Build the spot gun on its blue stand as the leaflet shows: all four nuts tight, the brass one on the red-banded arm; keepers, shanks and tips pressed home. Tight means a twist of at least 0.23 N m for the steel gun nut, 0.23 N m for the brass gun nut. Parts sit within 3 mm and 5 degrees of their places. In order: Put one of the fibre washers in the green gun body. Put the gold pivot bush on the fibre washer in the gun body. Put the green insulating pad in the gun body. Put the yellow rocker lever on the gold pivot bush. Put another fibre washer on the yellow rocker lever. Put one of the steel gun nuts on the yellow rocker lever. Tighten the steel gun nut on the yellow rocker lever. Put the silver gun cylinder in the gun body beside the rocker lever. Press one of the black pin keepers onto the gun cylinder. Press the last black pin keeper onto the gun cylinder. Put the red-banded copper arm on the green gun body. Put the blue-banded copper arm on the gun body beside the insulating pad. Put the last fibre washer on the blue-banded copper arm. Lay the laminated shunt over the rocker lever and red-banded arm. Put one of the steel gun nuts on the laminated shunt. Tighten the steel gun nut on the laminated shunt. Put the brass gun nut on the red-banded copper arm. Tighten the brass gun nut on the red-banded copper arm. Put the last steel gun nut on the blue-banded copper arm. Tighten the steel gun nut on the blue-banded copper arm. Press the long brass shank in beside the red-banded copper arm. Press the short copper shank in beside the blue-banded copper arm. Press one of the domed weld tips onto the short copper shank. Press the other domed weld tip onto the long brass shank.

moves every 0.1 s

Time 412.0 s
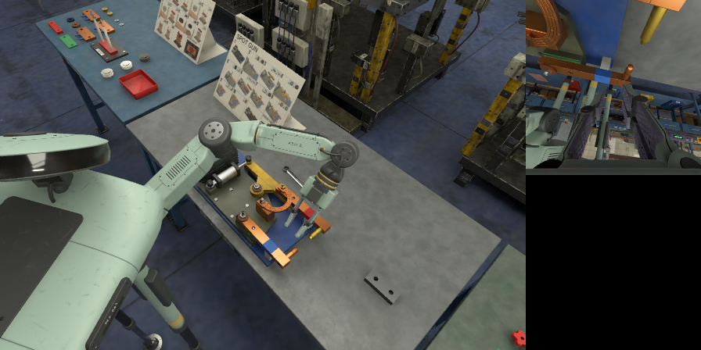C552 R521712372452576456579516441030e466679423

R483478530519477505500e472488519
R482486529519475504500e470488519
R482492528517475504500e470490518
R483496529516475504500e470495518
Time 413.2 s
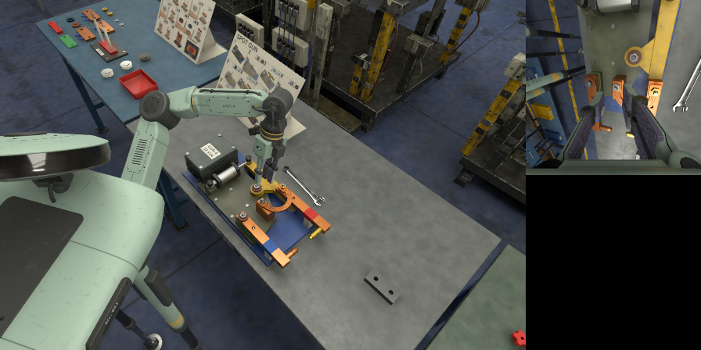C552 R497707410486596476570527566029e422671442

R483502530509471499500
R482502531509470499500e464501504
R482501530507471498500e466505504
R483502531506470498500e463499500
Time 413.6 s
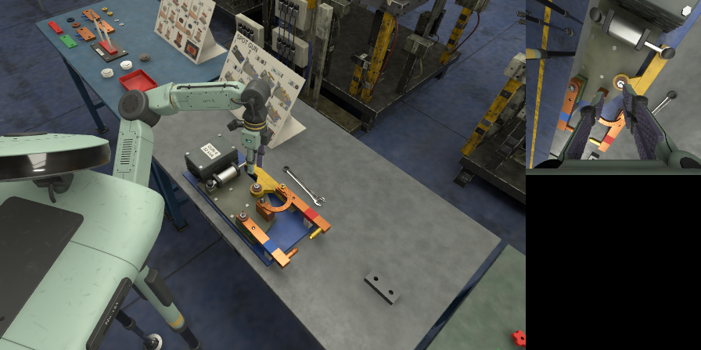C552 R491708422496598482539518590029e407671444

R482502531506470497500e464501499
R482501531505470496500e467508501
R483501531504470496500
R483502532503470496500
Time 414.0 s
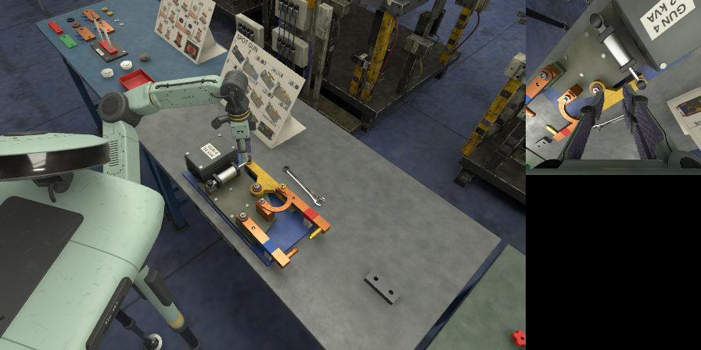C552 R483708435507599490496510599029e391672444

R482502532502469495500e468507496
R483501531501470494500e471513498
R484501531500471494500
R483501532500470493500
